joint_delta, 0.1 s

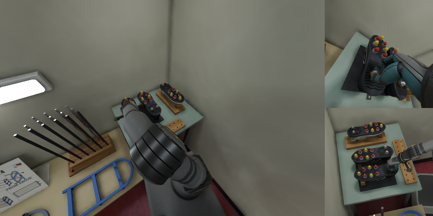R joints -91 23 -68 118 1 23 38, 462 171 937, -1 1 -100, 99 -14 -1, 5, tips 14 27 105, 18 51 105, 5 38 53. Torso joints 520. Base. Camera 13 133 1490, 63 -21 -75, -32 -95 0

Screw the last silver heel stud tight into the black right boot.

R473697446382582717768495t508520492i498482492m500500500 B500500500
